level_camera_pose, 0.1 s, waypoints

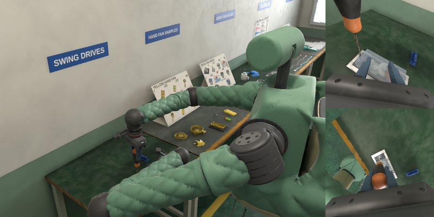R -131 836 1163, 0 100 0, -61 0 79, 29. L -81 957 1216, -78 57 25, 31 0 95, 48. Base. Camera 1022, 0 45 90, 100 0 0
R467709541500600500439500579029 L480739554422557525531500595048 B500500500

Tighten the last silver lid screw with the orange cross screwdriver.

R467709541500600500408500540000 L480739554422557526531499595048
